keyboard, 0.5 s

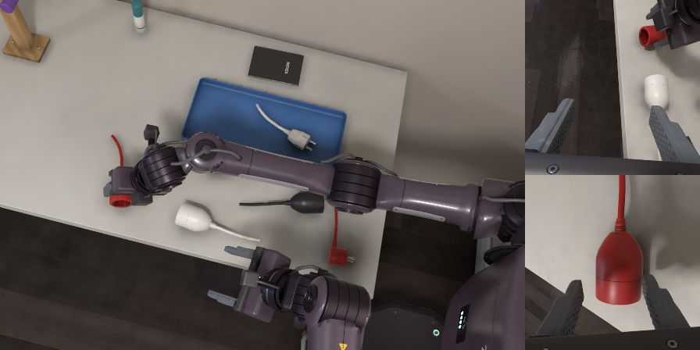R -196 1108 446, -48 87 13, 87 45 20, 56. L 16 991 249, -66 66 35, 33 -16 93, 72. Camera 1964, 8 91 41, 100 -8 0

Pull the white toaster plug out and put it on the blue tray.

R> a2 r1 w1
